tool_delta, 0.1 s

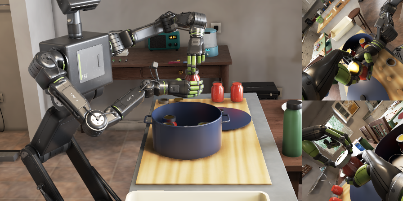R 162 609 1982, 69 8 72, 72 0 -70, 52, tips 14 13 124, 20 79 125, 4 80 125, -13 83 121, -28 84 109. L 153 548 1968, -2 100 7, 15 -7 99, 51, tips 14 -14 124, 24 -81 126, 7 -80 125, -10 -43 56, -22 -42 51. Base. Camera 1634, -2 33 94, 100 5 0

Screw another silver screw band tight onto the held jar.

R501500500500500500485t502537490i500480497m500490498r501494500l501497500 L501499500500499548485t502473495i499514498m500513497r500500500l500500500 B500500500
